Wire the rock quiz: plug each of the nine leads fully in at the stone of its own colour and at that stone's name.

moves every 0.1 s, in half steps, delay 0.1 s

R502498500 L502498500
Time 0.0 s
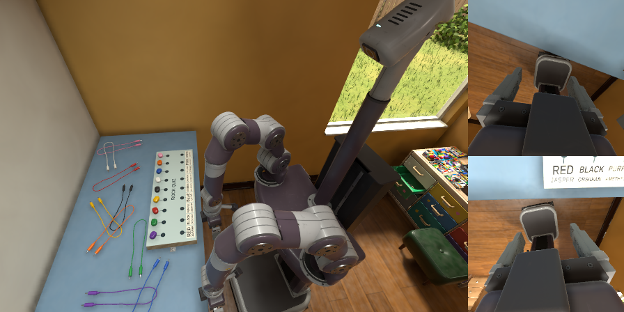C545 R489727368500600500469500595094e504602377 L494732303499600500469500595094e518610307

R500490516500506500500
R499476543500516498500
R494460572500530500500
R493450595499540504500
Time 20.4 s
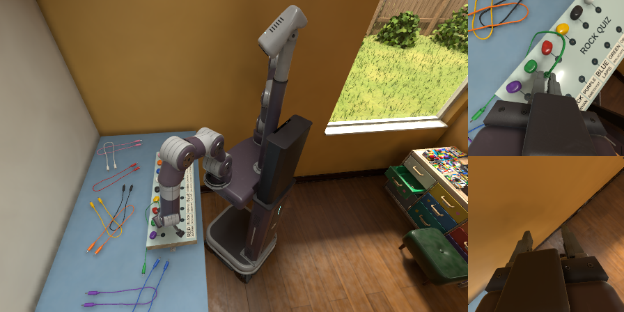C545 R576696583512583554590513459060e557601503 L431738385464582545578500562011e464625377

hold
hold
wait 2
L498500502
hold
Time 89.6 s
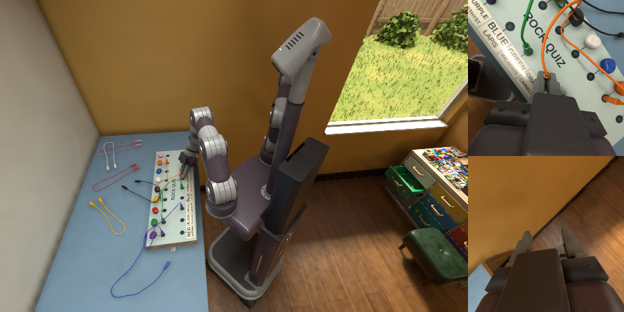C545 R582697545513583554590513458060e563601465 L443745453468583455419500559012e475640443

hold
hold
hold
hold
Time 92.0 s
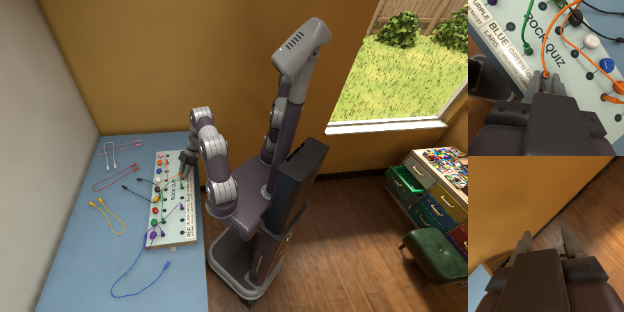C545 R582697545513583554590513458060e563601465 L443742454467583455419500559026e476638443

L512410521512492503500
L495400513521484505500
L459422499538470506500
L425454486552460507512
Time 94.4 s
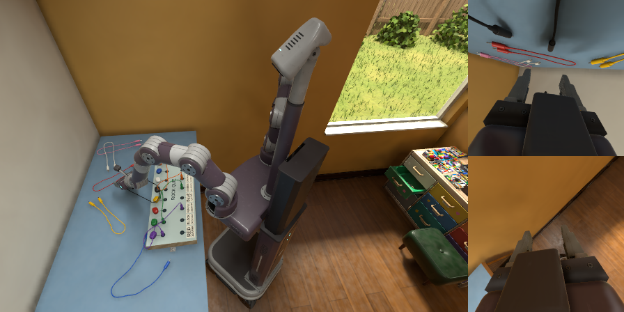C545 R582697545513583554590513458060e563601465 L364741442433558547443500418060e436648403

hold
L502498500
hold
hold
L502502498500500500468
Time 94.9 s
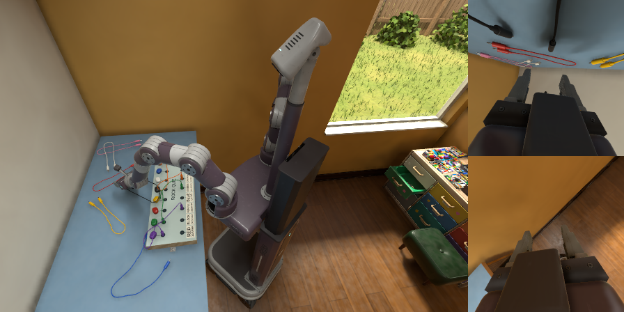C545 R582697545513583554590513458060e563601465 L364741442433558547443500418060e436648403

L503520497500498500500
L501538494500494502500
L502548492500492502500
L501548494500492500500
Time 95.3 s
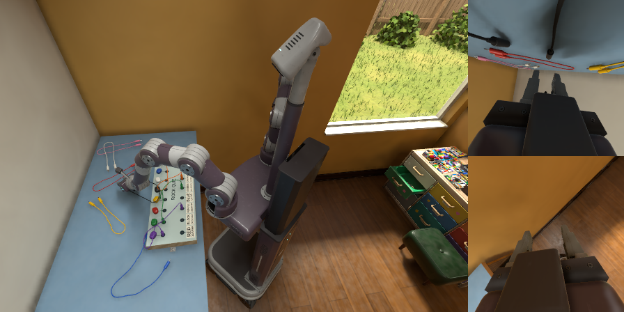C545 R582697545513583554590513458060e563601465 L364748441431558544446500416028e435654404

L501538496
L501526496
L502516498
L502512498
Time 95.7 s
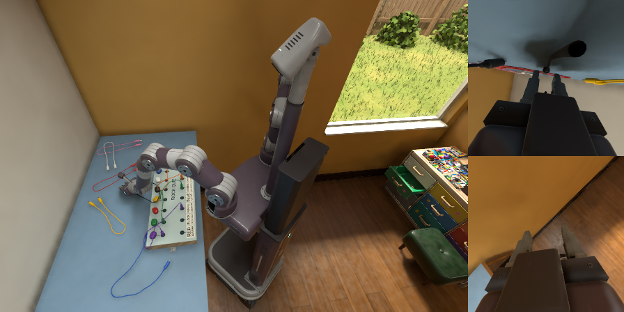C545 R582697545513583554590513458060e563601465 L364755441431558543447500415028e433660405

L500508498
L500504498
L502502498
hold
hold
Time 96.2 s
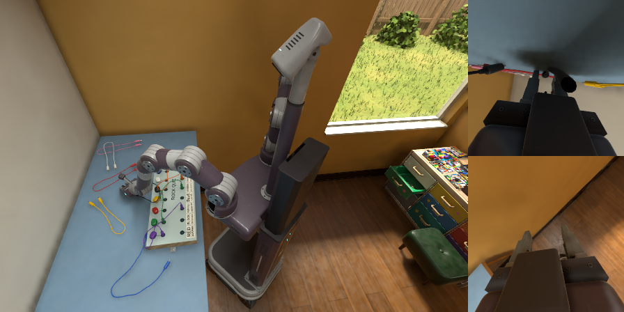C545 R582697545513583554590513458060e563601465 L364756441430557543447500415028e433661405

L502502498500500500472
hold
hold
hold
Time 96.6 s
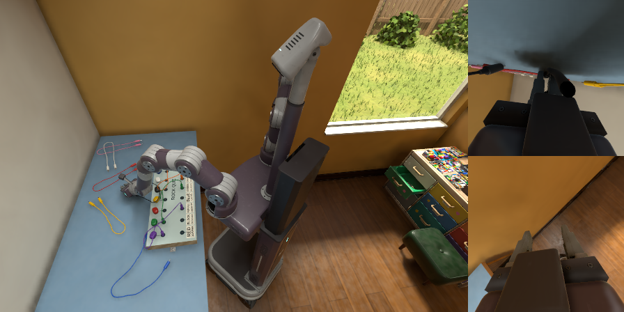C545 R582697545513583554590513458060e563601465 L364756441430557543447500415011e433661405

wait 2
L505472503498502502500
L512440511493508503500
L530416529479520504500
L553414547463530500500
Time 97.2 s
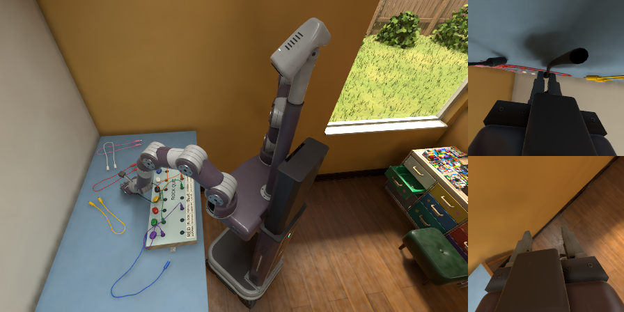C545 R582697545513583554590513458060e563601465 L366749442431558544444496417011e437651406

L565416557453538498500
Re500498500 L566422562453540498500e569422519
L558436552461536502500
L553448538468530505500
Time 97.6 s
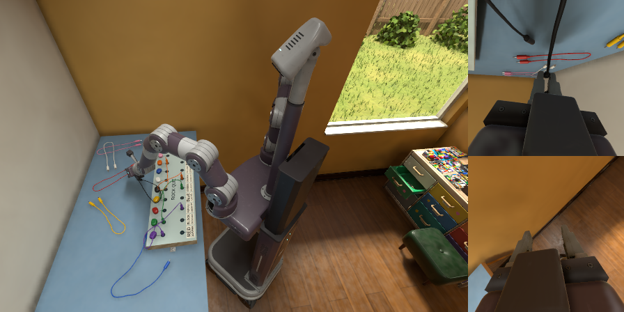C545 R582697545513583554590513458060e563601465 L379733454442571540425473440011e450636410

L562458518466528505500
L575464496458528503500
Re502500500 L587472468448526495500e565470486
Re500502500 L590480446438524486500e532434505
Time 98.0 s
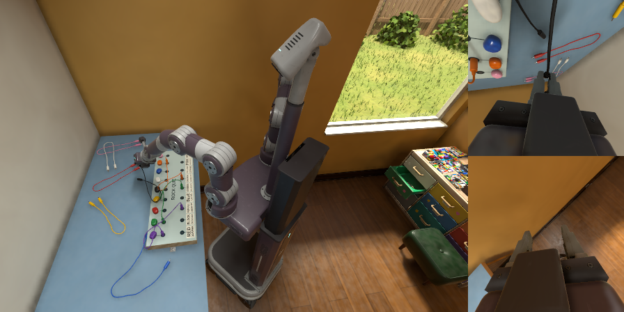C545 R582697545513583554590513458060e563601465 L390725456447578533417459462011e465638405

Re500504500 L588486437431524479500e515428518
Re500504498 L581488440431524477500e509450523
L576490445432524475500
L570494450432524473500
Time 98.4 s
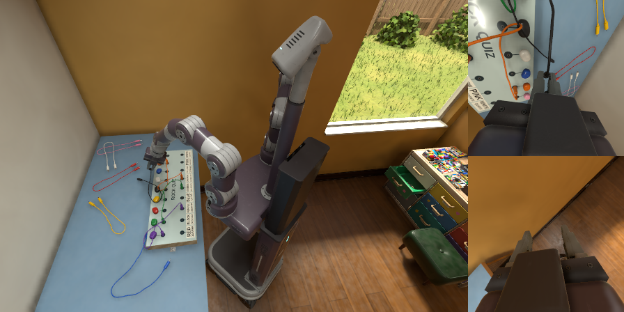C545 R582697545513583554590513458060e563601465 L409721444462592498408462500011e471624409

L562502460432524473500
L552514468435522471500
L538544478442518475500
L525574487453516479500
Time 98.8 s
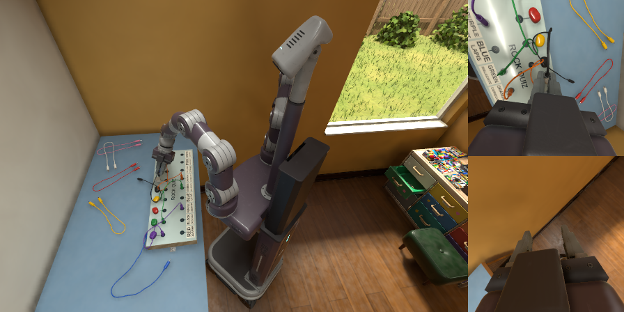C545 R582697545513583554590513458060e563601465 L421723436476588460405487529011e468630421

L512576492472512488500
L505556495
L503528497500502500500
hold
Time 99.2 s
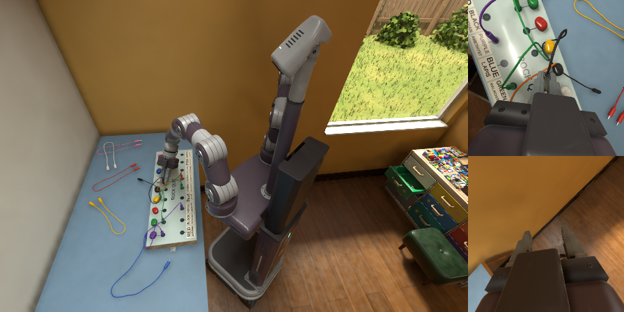C545 R582697546513583554590513458060e563601465 L424737435480582446407500536011e464640428

hold
L500500500
L502502498
L511510496
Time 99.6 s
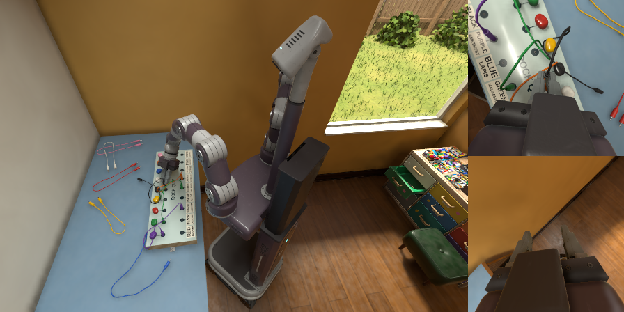C545 R582697545513583554590513458060e563601465 L424737435479582447407500536011e464640428

L520520492
L516520493
L505512495
L492504498
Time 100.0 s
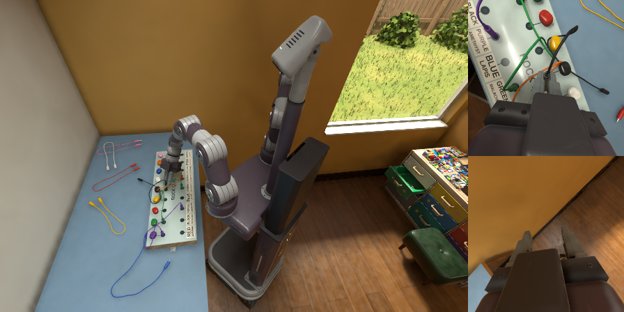C545 R582697545513583554590513458060e563601465 L426740434479582447407500536011e465641429

L482500498
L476500499
L474500498
L478498499
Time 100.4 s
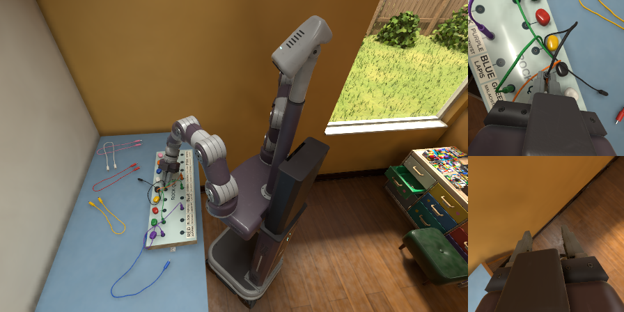C545 R582697545513583554590513458060e563601465 L423741435479582447407500536011e462643429

L484498499
L496496499
L509494498
L519488498
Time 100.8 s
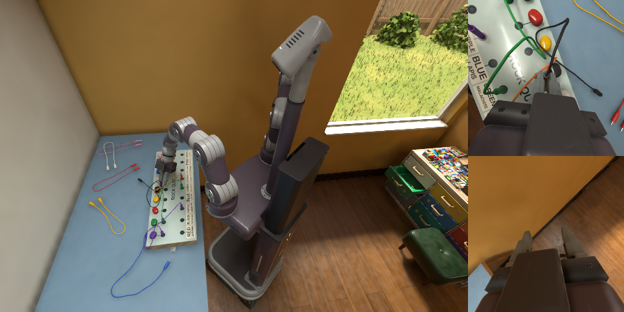C545 R582697545513583554590513458060e563601465 L420741435479582447407500536011e462643429

L523484497
L519488496
hold
hold
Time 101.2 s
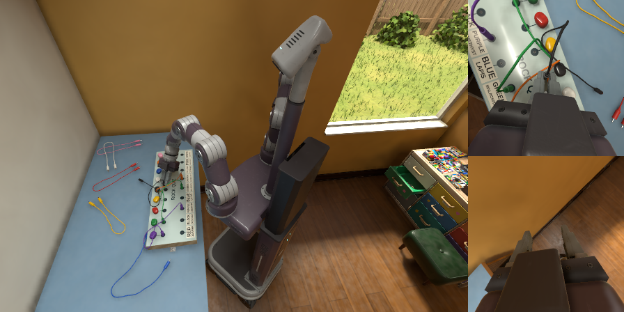C545 R582697545513583554590513458060e563601465 L424739434479582447407499536011e464641428

hold
hold
hold
hold
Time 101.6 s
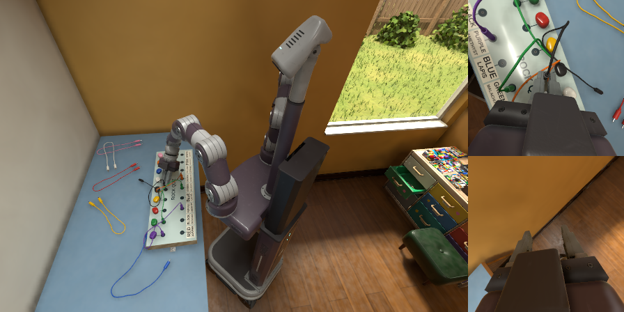C545 R582697545513583554590513458060e563601465 L424739434479582447407500536011e464641428

L499498496
hold
L500498498
hold
hold
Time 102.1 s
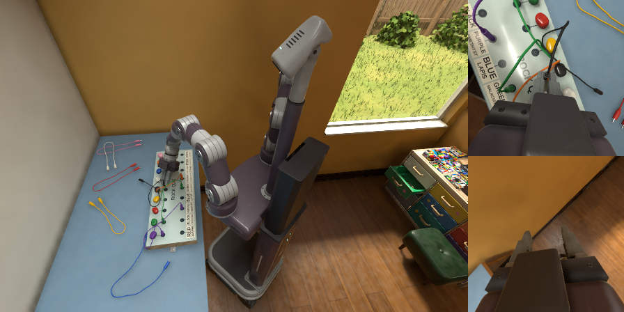C545 R582697545513583554590513458060e563601465 L424739434479582447407500536011e464641428

L502502498
L502506498
L502508498
L500510498
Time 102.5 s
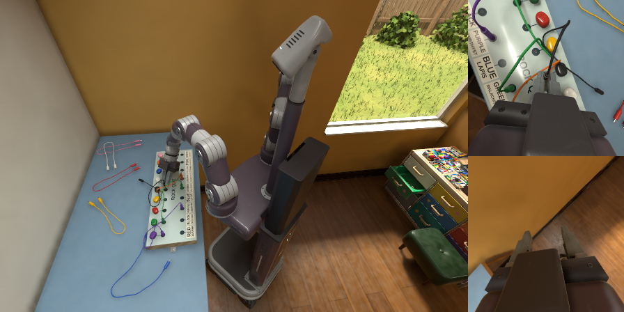C545 R582697545513583554590513458060e563601465 L424740434479582447407500536011e464641429

L500510498
L500510498
L500510498
L500508498
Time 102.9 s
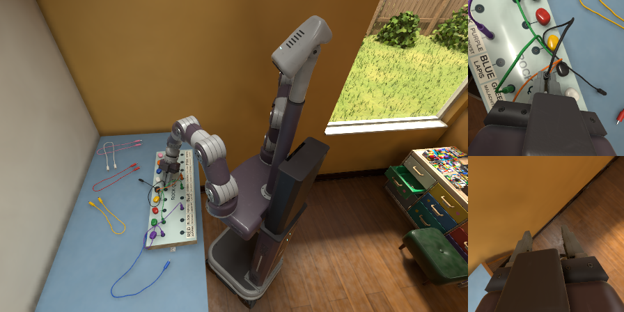C545 R582697545513583554590513458060e563601465 L424742434479582446407500536011e463643429

hold
hold
L500512500
L500520500500500498500
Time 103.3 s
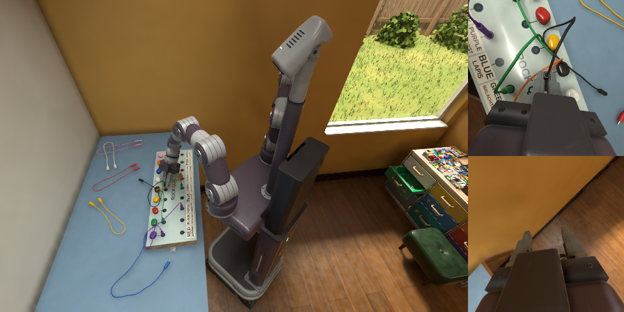C545 R582697545513583554590513458060e563601465 L424743434479582446407500536011e463644430

L502524500
L502524498
hold
L502516498
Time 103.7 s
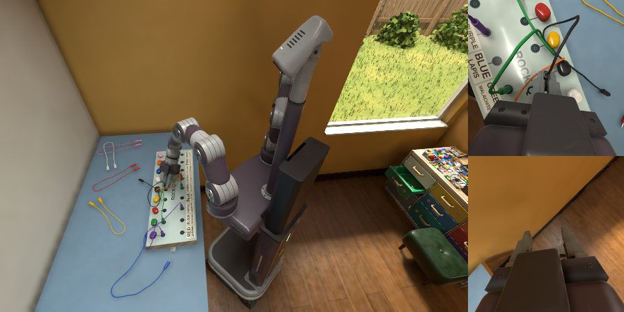C545 R583697545512583554590513458060e563601465 L424745435478581445407500536011e463646431

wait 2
L502506498
L502498498
L502496498
hold
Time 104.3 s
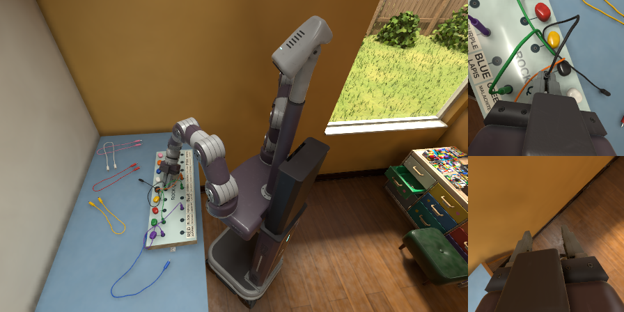C545 R582697545513583554590513458060e563601465 L424745435479582446407500536011e463645430

hold
L502496498500500500514
hold
hold
